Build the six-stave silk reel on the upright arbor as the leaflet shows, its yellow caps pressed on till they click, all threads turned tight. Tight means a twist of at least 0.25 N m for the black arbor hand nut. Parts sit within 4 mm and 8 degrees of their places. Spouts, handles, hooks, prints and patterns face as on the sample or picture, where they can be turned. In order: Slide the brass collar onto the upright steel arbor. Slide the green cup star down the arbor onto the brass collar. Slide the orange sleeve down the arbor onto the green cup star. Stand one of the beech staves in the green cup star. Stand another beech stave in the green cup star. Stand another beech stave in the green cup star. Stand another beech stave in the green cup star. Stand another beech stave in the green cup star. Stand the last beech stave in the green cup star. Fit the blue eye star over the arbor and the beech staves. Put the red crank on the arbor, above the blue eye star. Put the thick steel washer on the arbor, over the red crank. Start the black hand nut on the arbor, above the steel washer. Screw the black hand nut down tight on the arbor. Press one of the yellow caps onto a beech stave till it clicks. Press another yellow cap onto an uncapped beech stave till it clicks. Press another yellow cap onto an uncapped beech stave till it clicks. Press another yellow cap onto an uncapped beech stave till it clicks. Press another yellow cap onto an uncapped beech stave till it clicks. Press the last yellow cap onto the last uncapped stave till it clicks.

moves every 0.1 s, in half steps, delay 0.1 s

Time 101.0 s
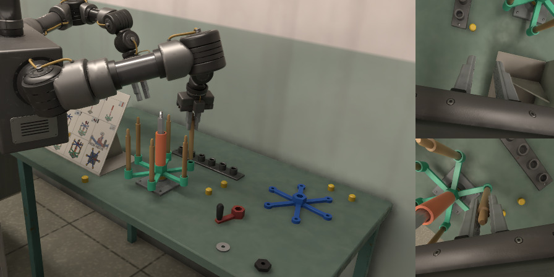C523 R495639595493598519594500535014e500558522 L450634648532591475437500423028e377564700

R498532500
R498530500
R498530500
R500528500500498500500
R500518500
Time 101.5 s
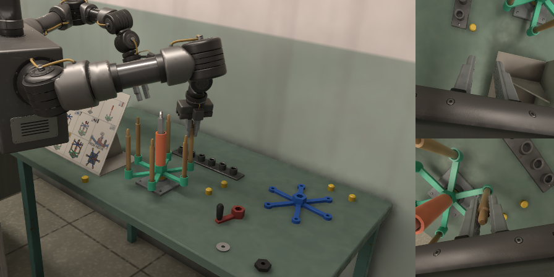C523 R495646595493598519594500535014e501562523 L450634648532591475437500423028e377564700

R500508500
hold
hold
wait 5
R500500500500500500540
R500500500500500500540
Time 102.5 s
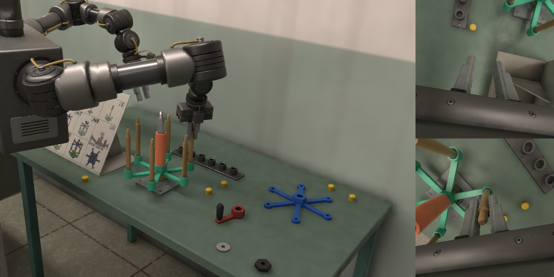C523 R495648595493598519593500536014e501564523 L450634648532591475437500423028e377564700

R500500500500500500540
R498500500500500500533
hold
hold
R502494498
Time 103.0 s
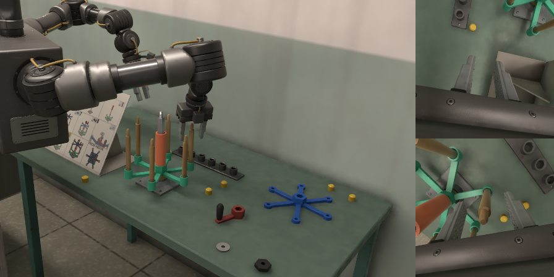C523 R495648595493598519593500536060e501564523 L450634648532591475437500423028e377564700

R506478490502502500500
R517466479504508502500
R538482458508518502500
R559506443514530505500
R573528433518536505500
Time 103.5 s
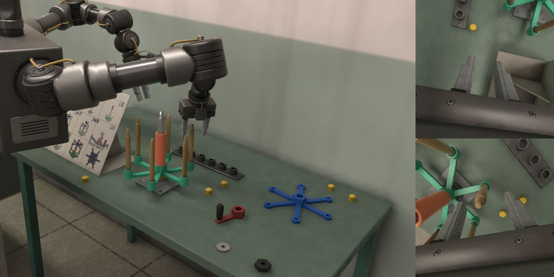C523 R498644592493597522595500531060e502562517 L450634649532591474437500423028e377564701

R579532434518538503500
R581534436518538501500
R581532442518536501500
R585532446518538499500e490534417
R586534448518538499500
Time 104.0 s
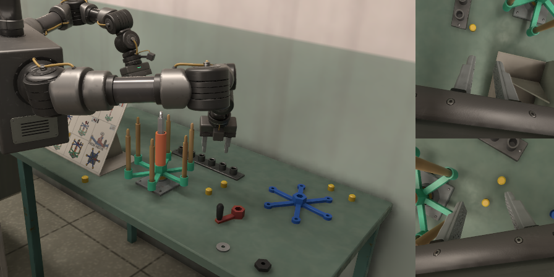C523 R517651576500593537600500501060e503573492 L450634648532591474437500423028e377564701

R590532452518538497500
R594532454518538495500
R594532460518538493500
R596532462518538493500
R600532467518538493500
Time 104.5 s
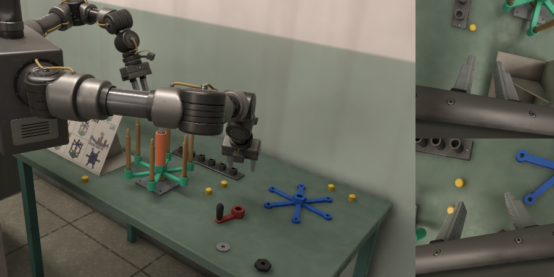C523 R539659565516586549595500470060e500581479 L450634648532591475437500423028e377564700

R601532471518538491500
R605532473516538491500
R607532477515538489500
R607532485515536489500
R601536491513534489500e508536544
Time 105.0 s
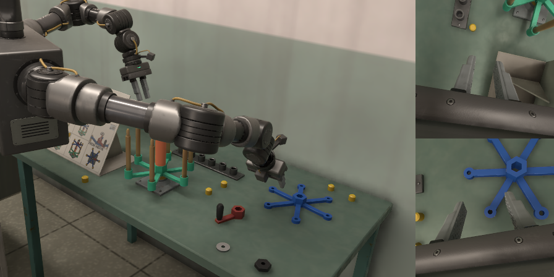C523 R564667557537577552581500441060e500591477 L450634648532591475437500423028e377564700

R580534502508524490500e508532550
R553530512504514492500
R525522513502506496500
hold
hold
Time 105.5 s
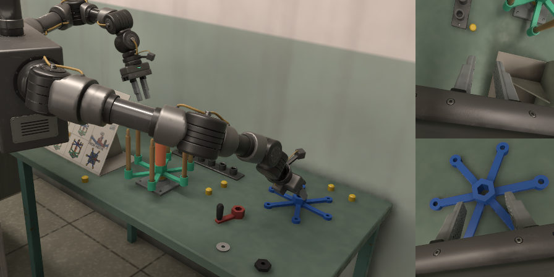C523 R581675557551571549569500428060e501599487 L450634648532591475437500423028e377564701

hold
R500502504
R507512512
R515524523
R521534527
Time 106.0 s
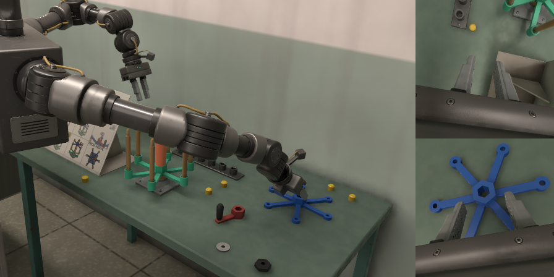C523 R582675558551571549569500428060e501599489 L450634648532591475437500423028e377563701

R525536527
R521530521
R517522517
hold
hold
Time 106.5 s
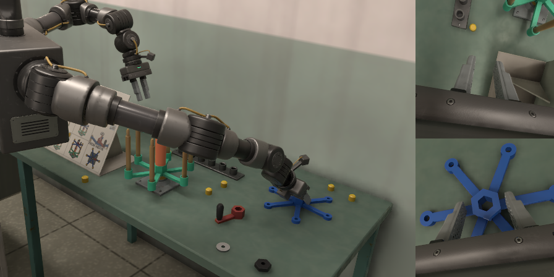C523 R587683564551571549569500428060e502606502 L450634648532591475437500423028e377563701

hold
hold
R500500500
R500500500500500500460
R500500500500500500460
R500500500500500500460
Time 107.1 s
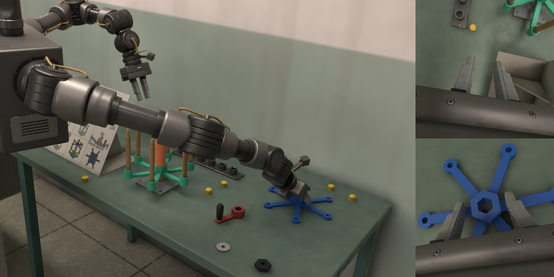C523 R587683564551571549569500428060e502606503 L450634648532591475437500423028e377563701

R500500500500500500460
R500500500500500500461
hold
R498486500
R498462500
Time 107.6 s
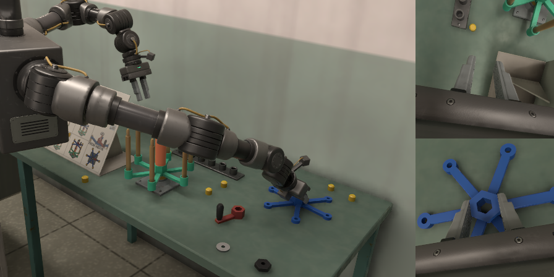C523 R587683564551571549569500428039e502606503 L450634648532591475437500423028e377563701

R496428502500498500500
R488402503500496500500
R474386507500492500500
R458386508500488500500
R443394511500484500500
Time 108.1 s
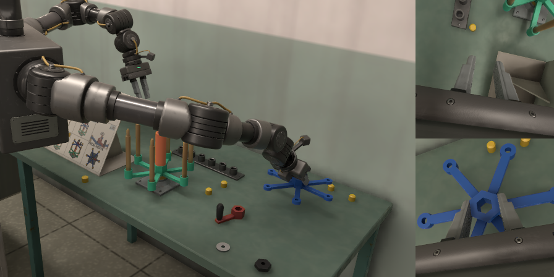C523 R584664565550571550571500430039e503595494 L450634648532591474437500423028e377563701

R427404515500480500500
R413414520500474502500
R405422522500472502500
R399426523502470502500
R395432523502470500500
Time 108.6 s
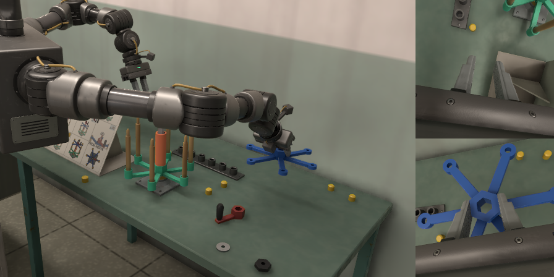C523 R565642569539571558583500444039e501582481 L450634648532591474437500423028e377563701

R393436523500470500500e486462465
R391438523500468500500
R389442525500468502500
R387446523500466502500
R385448525500466502500
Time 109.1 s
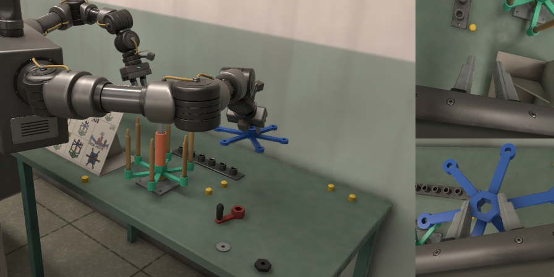C523 R539627574524571567594500467039e497574472 L450634648532591474437500423028e377564700

R385452525500466500500
R381456525500466500500
R381460523500466502500
R379462523500466502500
R377466524500464502500e501476512
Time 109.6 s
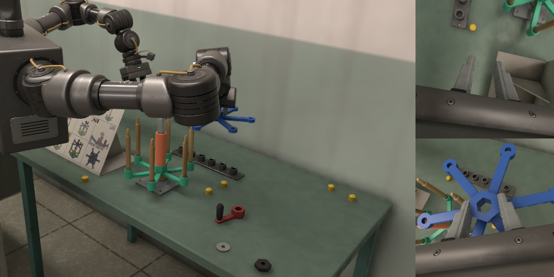C523 R512617580505571570600500494039e496569470 L450634648532591474437500423028e377564700

R377470524500464500500e503476518
R377474524500464502500e505474524
R377480522500466502500
R379484523500466502500
R397500517500470500500
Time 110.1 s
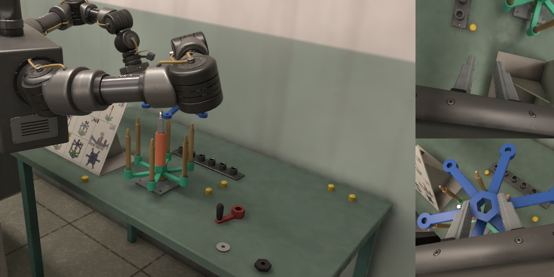C523 R482610585485571569598500522039e497564474 L450634648532591475437500423028e377564700

R429518513500478500500
R462526506
R486516501502496502500
hold
hold
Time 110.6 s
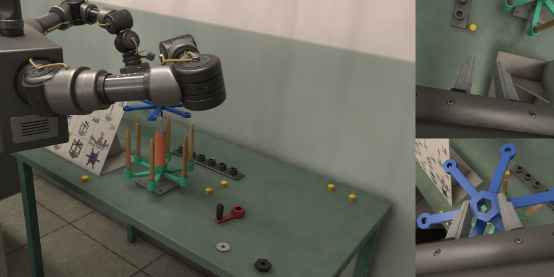C523 R470614587476571566594500534039e499564480 L450634648532591474437500423028e377564701

hold
hold
hold
R500510502
R500522502500498500500
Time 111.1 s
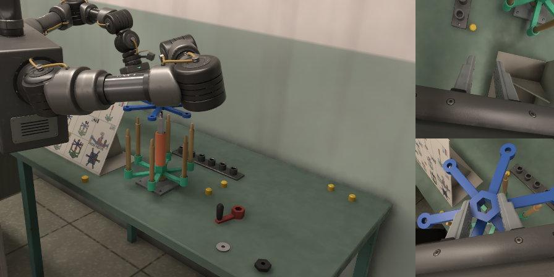C523 R470613587476570567594500534039e499565479 L450634648532591475437500423028e377564701

R500534502
R500538500
R500538500
R498534498e502514500
R498530498
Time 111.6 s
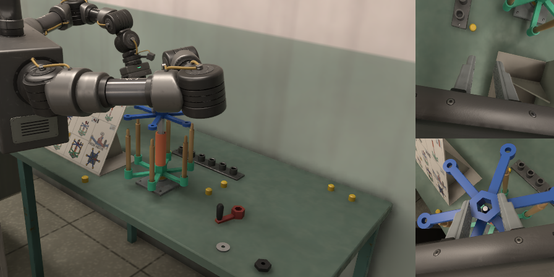C523 R470622588475571566594500535039e500569480 L450634648532591475437500423028e377564701

R498530500
R500534502
R500532502
R500532502
R498530502
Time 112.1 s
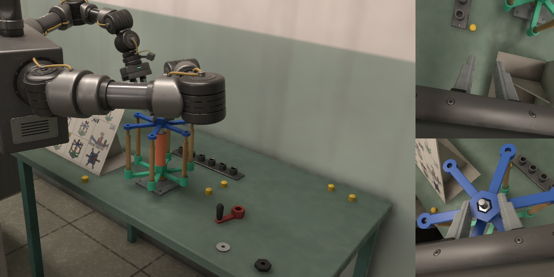C523 R470629587475571566594500535039e500573481 L450634648532591475437500423028e377564700

R500528502
R500526500
R500516500
hold
R500500502
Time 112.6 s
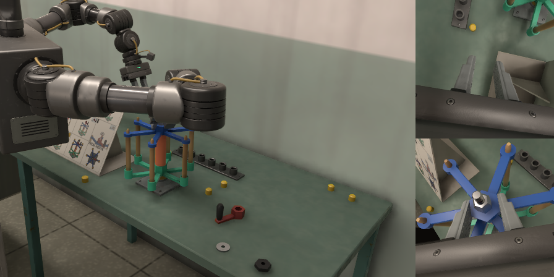C523 R470635587475570566594500535039e501578481 L450634648532591475437500423028e377564700

hold
hold
R498500502500498500518
hold
hold
hold
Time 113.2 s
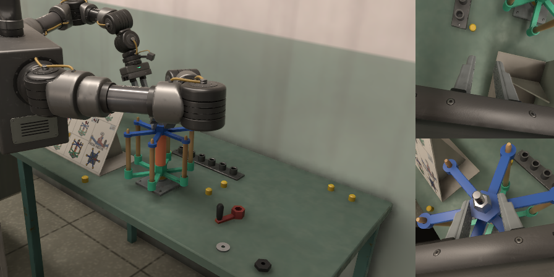C523 R470635587475570566593500536044e501578481 L450634648532591475437500423028e377564700

hold
hold
R504492490498502500500
R513476475
R534468458494510498500
R559474443488520495500e478468447
